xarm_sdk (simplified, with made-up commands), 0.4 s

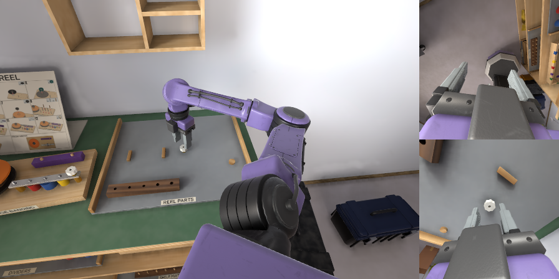R 384 -527 866, 0 1 -100, 96 -29 0, 45. L 428 276 949, 0 0 -100, 0 -100 0, 94. Base. Head -67 44. Camera 82 -76 1393, 28 -66 -70, -92 -39 0
right.set_servo_cartesian([384.4, -526.7, 865.8, -180.0, -0.4, 73.4])
right.set_gripper_position(409)
left.set_servo_cartesian([428.4, 275.5, 949.4, -180.0, 0.0, 0.0])
left.set_gripper_position(850)
base.move(0.0, 0.0, 0.0)
head.move(-67.0, 44.2)

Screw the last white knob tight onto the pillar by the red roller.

right.set_servo_cartesian([383.6, -528.7, 858.4, -179.9, -0.3, 73.7])
head.move(-66.8, 44.2)
